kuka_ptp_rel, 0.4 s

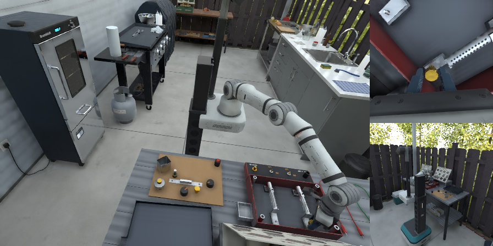R joints 64 71 38 0 71 -34, 387 -678 922, 0 0 -100, 50 86 0, 34. Torso joints 568. Base. Camera -154 -1118 1726, -5 77 -63, 99 12 7

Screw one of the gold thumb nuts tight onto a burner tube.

PTP_REL {A1 0.00, A2 -0.13, A3 0.23, A4 0.15, A5 -0.11, A6 12.78}
GRIP(0.4)
